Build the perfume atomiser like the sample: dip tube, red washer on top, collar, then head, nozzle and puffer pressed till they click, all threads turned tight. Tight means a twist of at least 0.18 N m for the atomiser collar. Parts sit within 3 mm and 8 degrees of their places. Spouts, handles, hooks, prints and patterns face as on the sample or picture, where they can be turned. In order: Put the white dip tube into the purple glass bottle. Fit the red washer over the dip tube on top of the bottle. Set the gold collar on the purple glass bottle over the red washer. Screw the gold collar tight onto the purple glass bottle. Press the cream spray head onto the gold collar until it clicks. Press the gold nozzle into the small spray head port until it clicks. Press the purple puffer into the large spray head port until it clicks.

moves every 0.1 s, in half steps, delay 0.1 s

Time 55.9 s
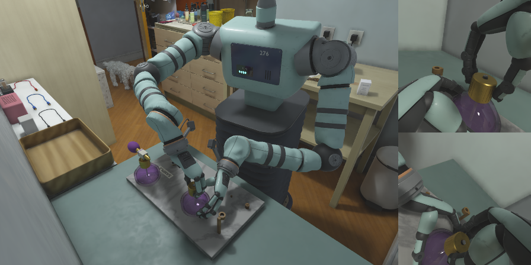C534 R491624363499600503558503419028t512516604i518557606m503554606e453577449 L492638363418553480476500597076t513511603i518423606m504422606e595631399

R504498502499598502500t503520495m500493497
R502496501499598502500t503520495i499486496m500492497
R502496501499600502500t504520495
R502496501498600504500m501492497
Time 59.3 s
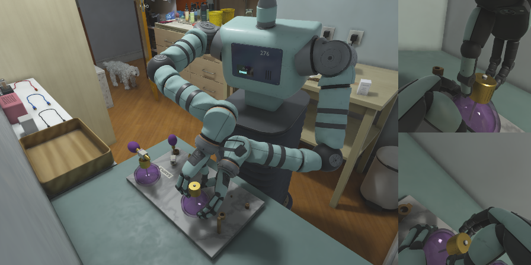C534 R491624363500600502424501436040t512512604i518565605m504565605e465568437 L492638363418553480476500597077t512511603i517423606m505421606e595631399

R501498503499400497500e443516547
R499498502499400497500
R497498501500400496500t500501500
R497498501500402496500
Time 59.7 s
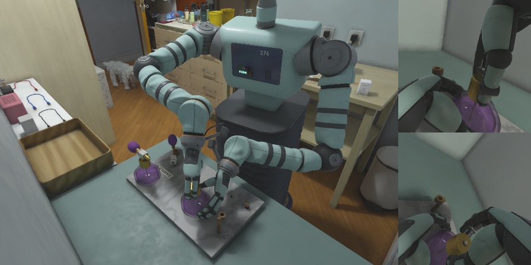C534 R492624363500600503479502402040t512513604i518566605m504566605e453571447 L492638363418553480476500597077t512512603i517423606m505421606e595631399

R499496502500402496500
R500498500500400496500
R500498500499400497500
R502498501499402497500
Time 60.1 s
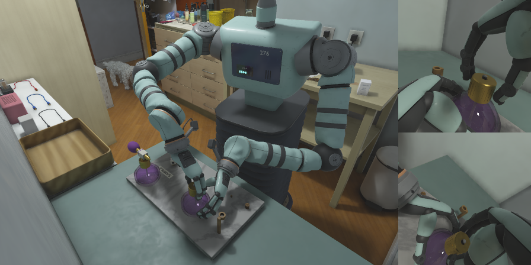C534 R491624363500600503552503414040t512513604i518566605m504566605e453577449 L492638363418553480476500597077t512512603i517423606m505421606e595631399

R502496501499414497500
R502496501500428500500 Lt501474504m500511499
R501496503500438500500
R502496505500460500500
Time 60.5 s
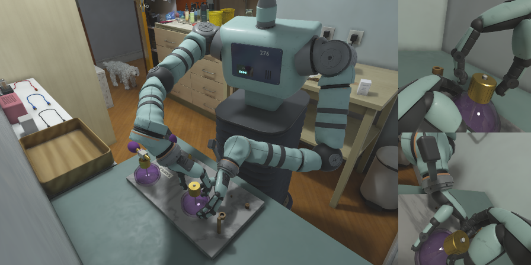C534 R491624363501600502596500472040t512513604i518566605m504566605e467577438 L492638363418553480476500597077t512512603i517423606m504422606e595631399

R504498506
hold
hold
R498496504499506502500t500502500i500498500m500498500
